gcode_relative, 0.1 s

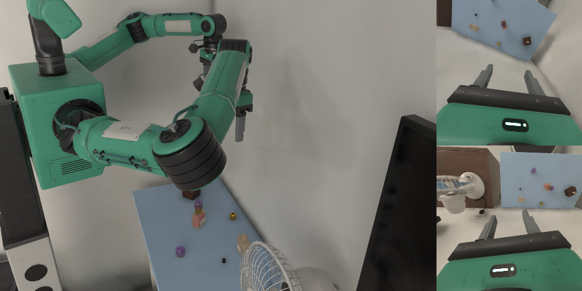R 415 -378 563, 0 -1 -100, 0 100 -1, 58. L 579 -9 568, 0 0 -100, -2 100 0, 72. Base. Camera -88 -1107 975, 47 75 -46, 85 -53 1

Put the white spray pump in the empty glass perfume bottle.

T1 G91 G1 X5.6 Y20.6 Z-12.1 A0.1 B0.1 C0.0 S31.9
T2 G91 G1 X0.8 Y0.6 Z0.8 A0.0 B0.0 C0.8 S72.0
